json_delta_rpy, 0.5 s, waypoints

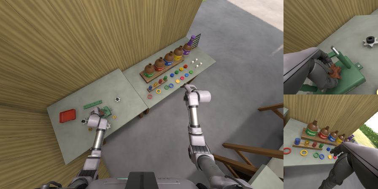R 514 -351 219, 0 0 -100, 100 0 0, 96, tips 15 -12 123, 26 105 124, 5 106 125, -16 106 122, -40 102 103. L 374 383 79, 0 0 -100, -82 -57 0, 40, tips 15 -20 124, 23 -74 126, 5 -75 126, -13 -71 122, -33 -71 110. Base. Camera 216 0 954, 36 0 -93, 0 -100 0

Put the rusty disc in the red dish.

{"right": {"position": {"x": 0.1, "y": 0.1, "z": 0.0}}, "left": {"position": {"x": 0.1, "y": 0.3, "z": 10.9}, "grip": 0.24, "thumb": {"thumb_x": 5.0, "thumb_y": -42.4, "thumb_z": -16.4}, "index": {"index_x": -2.0, "index_y": 23.5, "index_z": -7.2}, "middle": {"middle_x": 0.0, "middle_y": 15.4, "middle_z": -5.0}, "ring": {"ring_x": 0.0, "ring_y": 2.6, "ring_z": 0.0}, "little": {"little_x": 0.0, "little_y": 2.2, "little_z": 0.0}}, "base": {"forward": -0.1, "left": -0.1, "turn_left": 0.0}}
